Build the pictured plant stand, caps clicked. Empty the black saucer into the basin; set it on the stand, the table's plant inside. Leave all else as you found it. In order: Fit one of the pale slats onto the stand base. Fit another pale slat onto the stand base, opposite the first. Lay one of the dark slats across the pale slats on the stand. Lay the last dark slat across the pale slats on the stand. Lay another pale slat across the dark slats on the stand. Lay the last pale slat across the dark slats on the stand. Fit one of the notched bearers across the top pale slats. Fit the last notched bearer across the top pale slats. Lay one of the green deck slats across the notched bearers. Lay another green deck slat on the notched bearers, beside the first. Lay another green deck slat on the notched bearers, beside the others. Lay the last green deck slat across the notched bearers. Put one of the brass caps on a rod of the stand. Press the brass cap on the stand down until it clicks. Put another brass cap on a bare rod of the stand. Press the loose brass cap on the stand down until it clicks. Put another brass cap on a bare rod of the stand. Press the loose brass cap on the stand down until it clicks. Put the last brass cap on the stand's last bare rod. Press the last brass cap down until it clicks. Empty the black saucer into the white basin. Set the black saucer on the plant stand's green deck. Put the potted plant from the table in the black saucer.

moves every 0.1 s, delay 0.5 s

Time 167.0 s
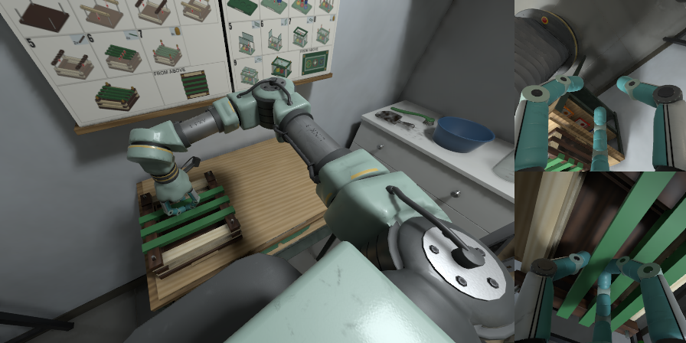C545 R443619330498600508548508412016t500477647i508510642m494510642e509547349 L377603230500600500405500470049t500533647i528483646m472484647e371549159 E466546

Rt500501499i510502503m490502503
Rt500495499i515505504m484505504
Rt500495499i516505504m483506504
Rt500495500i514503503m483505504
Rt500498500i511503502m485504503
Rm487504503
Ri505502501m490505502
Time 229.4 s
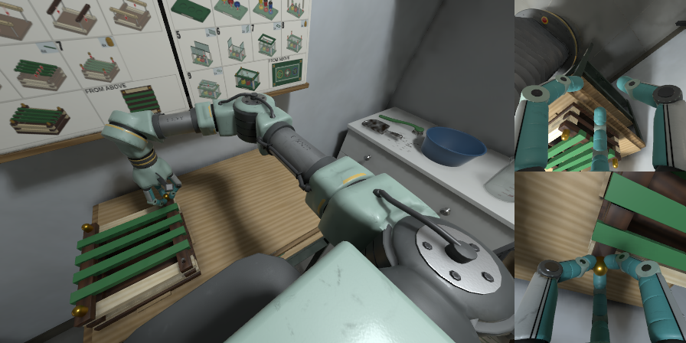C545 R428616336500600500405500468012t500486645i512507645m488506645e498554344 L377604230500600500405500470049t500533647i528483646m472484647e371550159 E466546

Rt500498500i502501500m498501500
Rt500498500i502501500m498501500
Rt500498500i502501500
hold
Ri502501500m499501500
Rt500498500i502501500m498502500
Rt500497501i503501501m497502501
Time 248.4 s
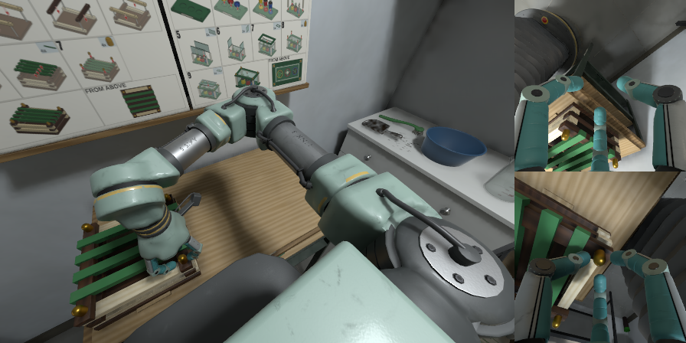C545 R454611290500600500548500412031t500477646i520512647m479511646e498549344 L377604230500600500405500470049t500533647i528483646m472484647e371550160 E466546

Rt500504500i497498500m504498500
Rt500504500i496497500m504498500
Rt500504500i496498500m504498500
R502500500t500504500i496498500m504498500
R502502500t500504500i496498500m504498500
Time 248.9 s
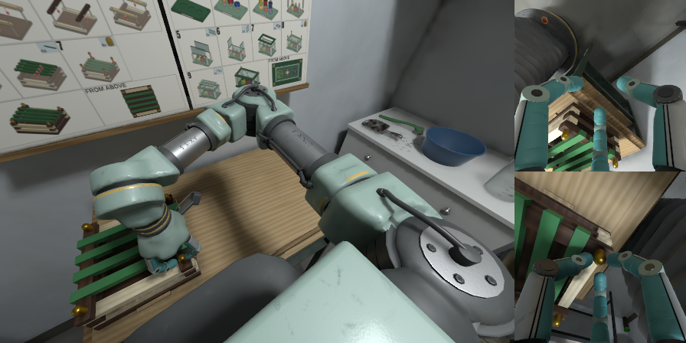C545 R454610290500600500548500412021t500481646i515509646m483509646e498549344 L377604230500600500405500470049t500533647i528483646m472484647e371550160 E466546

R502505500t500504500i496498500m504498500
R501508499t500504500i496497500m504497500
R501510499t500504500i496497500m504497500
R501512499t500504500i496498500m501500500
R502514500t500505500
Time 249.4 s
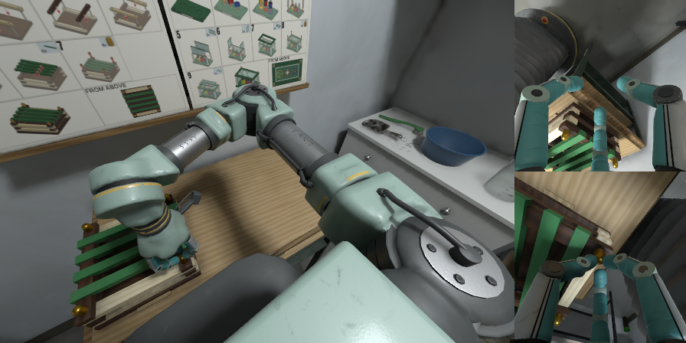C545 R454610290500600500548500412009t500487646i510506646m488507647e498548345 L377604230500600500405500470049t500533647i528483646m472484647e371550160 E466546

R502514500t500504498i494497497m507496497
R501514500500500500500t500506496i491494494m510494494
Rt500507496i489494494m511493494
Rt500508495i488493493m512493493
Rt500509496i487493493m513493493
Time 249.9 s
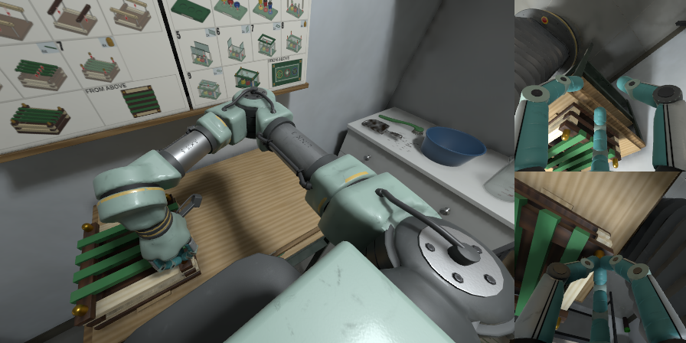C545 R454612290500600500548500412001t500491647i507504647m492505647e498550345 L377604230500600500405500470049t500533647i528483646m472484647e371550160 E466546

Rt500510495i486492492m514492492
R501511501t500508496i488494493m512494493
R501507500t500499498i498499497m503499497
R502500501t500489500i509506500m492505500
R503490502t500485501i513508501m488507501
R512483509500503500500t500484502i515509502m486508502
R526479520501510500500t500492501i509506501m491505501
R541484531501516500500t500498500i503502500m497502500
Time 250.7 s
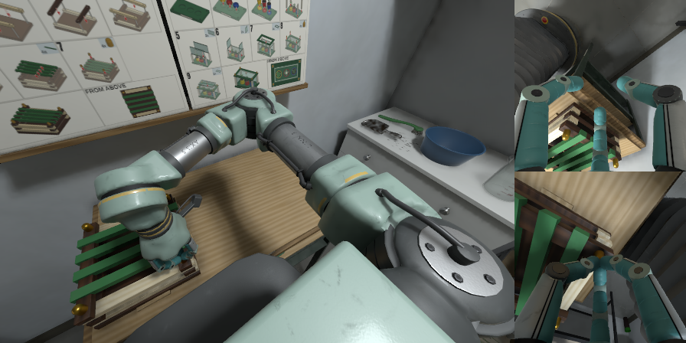C545 R453612291499600500548500412002t500491646i507504646m491505646e497551345 L376604230500600500405500470049t500533647i528483646m472484647e370550161 E466546

R549489538500520500500t500501500
R552494541500521500500
R553496542500522500500
R553496541500522499500
R554496539500522499500
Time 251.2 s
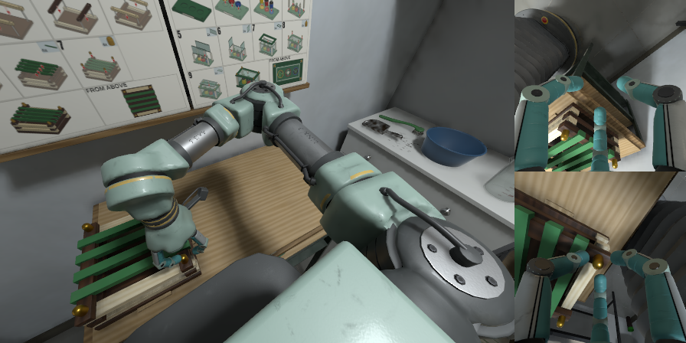C545 R459608294500600500543500410033t500475647i521512647m479512647e503548346 L377604230501600500405501470049t500533647i528483646m472484647e372550160 E466546

R555495537500521499500
R557496536501521500500
R558496535501522500500
R559496534500522500500
R559496532500522499500
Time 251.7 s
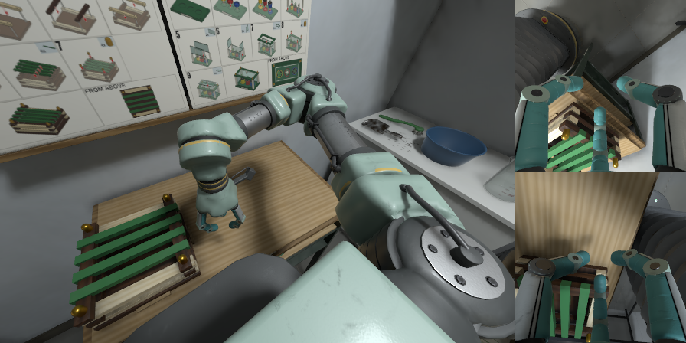C545 R479606311500600500513500401032t500476647i521512647m479512646e531547354 L377604230500600500405500470049t500533647i528483646m472484647e371550159 E466546

R560496530500521499500
R560496528500521499500
R561496527501521500500
R560496526501521500500
R560496524501521500500
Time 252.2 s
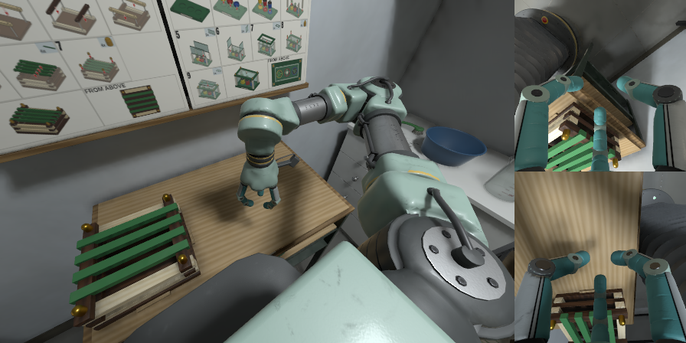C545 R502604326500600500482500402032t500476647i521512647m479512646e565548352 L377604230500600500405501470049t500533647i528483646m472484647e371550159 E466546

R552496520500518499500
R541497515500514499500
R526498510500509499500
R513498505
hold
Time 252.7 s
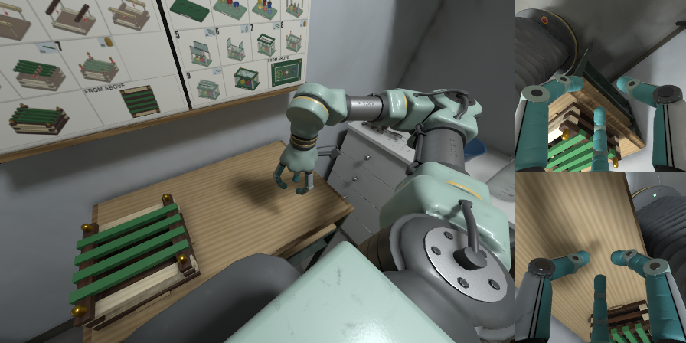C545 R527603339500600500453500412032t500476647i521512647m479512646e595549338 L377604230500600500405500470049t500533647i528483646m472484647e371550160 E466546

hold
hold
R501499499
hold
E507500
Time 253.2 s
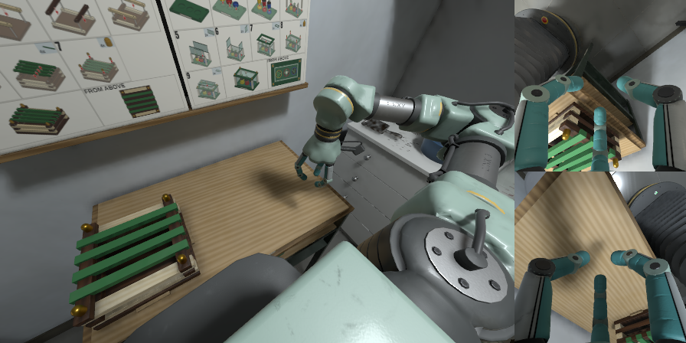C545 R541602344501600500439500421032t500476647i521512647m479512646e608551326 L376604230500600500405500470049t500533647i528483646m472484647e370550160 E466546

E526499
E555498
R500499499 E589497
E620496
E645495
E660495
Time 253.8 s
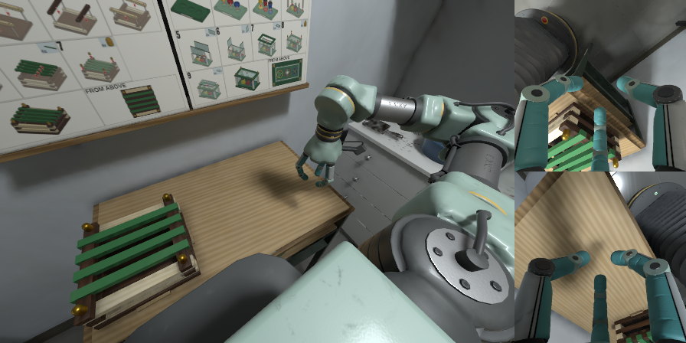C545 R542602344501600500438501421032t500476647i521512647m479512646e609551325 L376604231500600500404500471049t500533647i528483646m472484647e370550161 E466546

E665495
E659495
E643495
E617496
E584497
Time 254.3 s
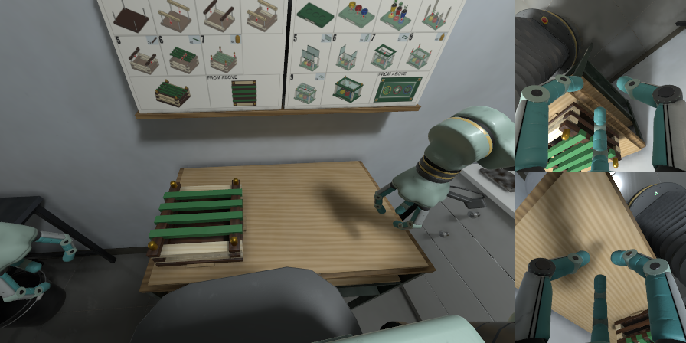C544 R593603307501600500407501462032t500476647i521512647m479512646e641551258 L393604291500600500402500522049t500533647i528483646m472484647e353550233 E496545

E549498
hold
hold
hold
hold
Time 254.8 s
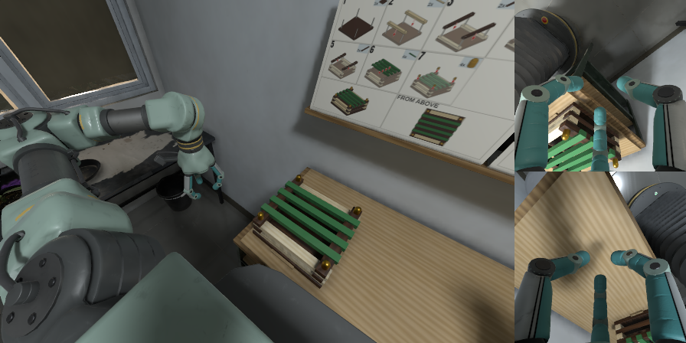C543 R620603222500600499407501536032t500476647i521512647m479512646e622551152 L463605346500600500444500583049t500533647i528483646m472484647e395551332 E539543

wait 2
B500501501
B499508506
B497520514
B495534522
B492546530
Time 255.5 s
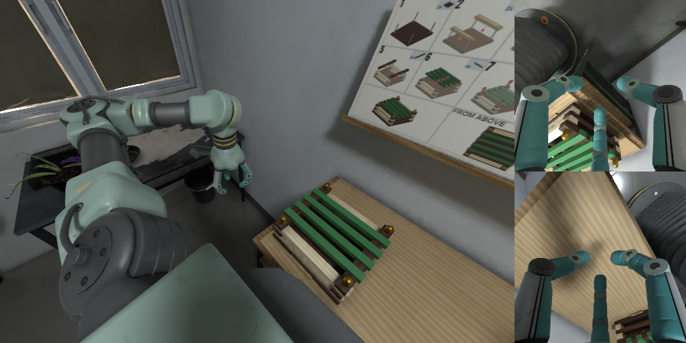C543 R618603207500600499412501547032t500476647i521512647m479512646e612552138 L478605349500600500454500589049t500533647i528483646m472484647e408551343 E546543

B491555536
B489560541
B489563542
B489562542
B490559540
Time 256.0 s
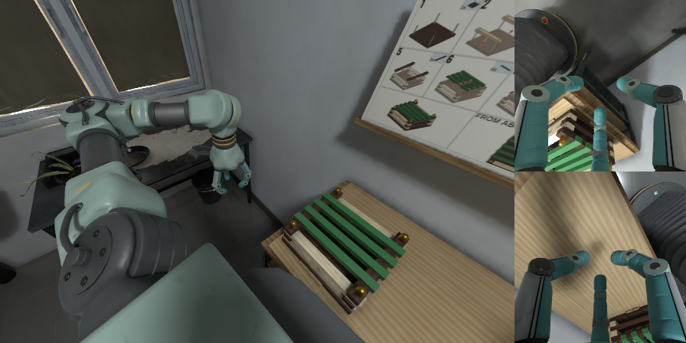C542 R617604208500600499412500547032t500476647i521512647m479512646e610552137 L476604350500600500454500589049t500533647i528483646m472484647e408551345 E546543

B491552536
B492544530
B495532522
B497520513
B500509506
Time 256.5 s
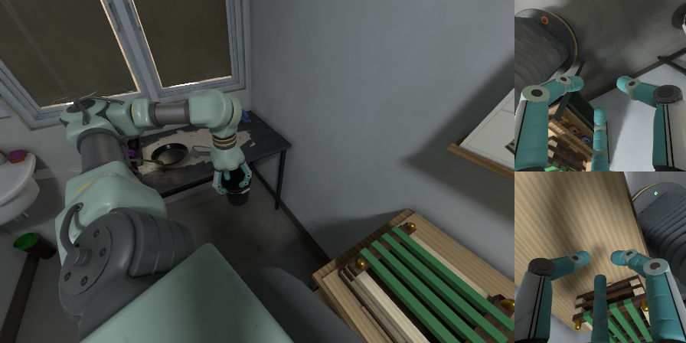C543 R618603206500600499412501547032t500476647i521512647m479512646e613552133 L478605349500600500454501589049t500533647i528483646m472484647e412551342 E546543

B503508506
B508516512
B514529520
B518541527
B522551533
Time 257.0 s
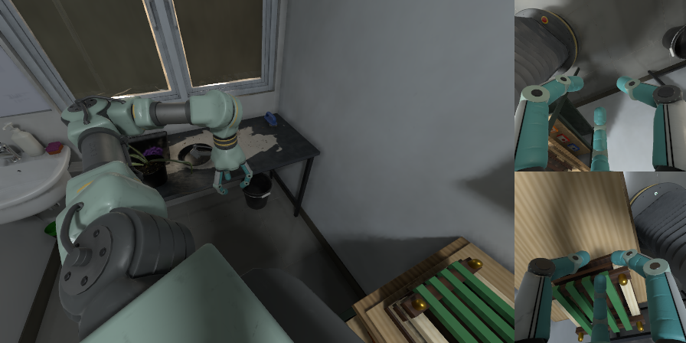C543 R619603206501600499412501547032t500476647i521512647m479512646e614552135 L479605348501600499454501589049t500533647i528483646m472484647e411550342 E546543

B524558538
B526562541
B527564543
B527564544
B527563543
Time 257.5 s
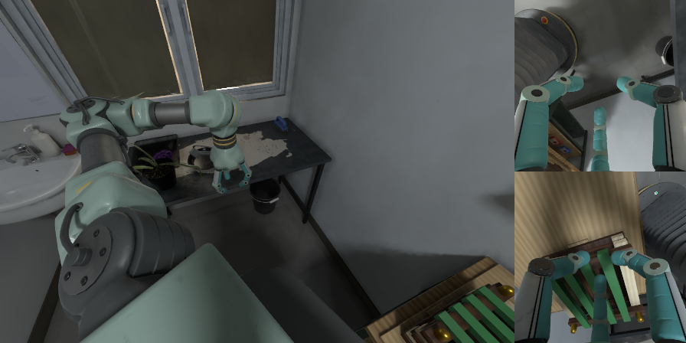C542 R617604208500600499412500547032t500476647i521512647m479512646e611552137 L477605351500600500454500589049t500533647i528483646m472484647e408551344 E546543

B525559540
B523553536
B519545530
B515535524
B511524517
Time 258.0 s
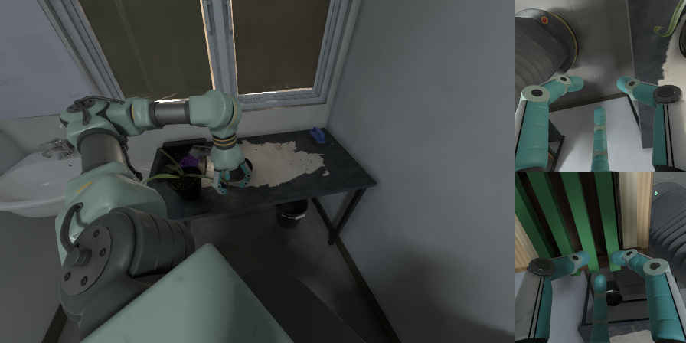C543 R618603207500600499412501547032t500476647i521512647m479512646e611552132 L478605349500600500454500589049t500533647i528483646m472484647e410551341 E546543

B506513509
hold
hold
hold
hold
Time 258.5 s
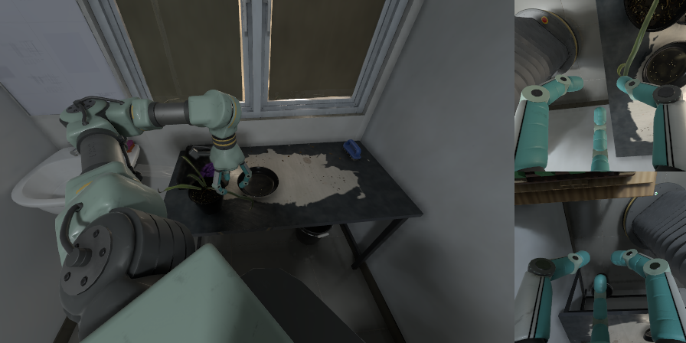C543 R619603206501600498412501547032t500476647i521512647m479512646e612551133 L478605348501600499454501589049t500533647i528483646m472484647e410551340 E546543

hold
hold
hold
hold
hold
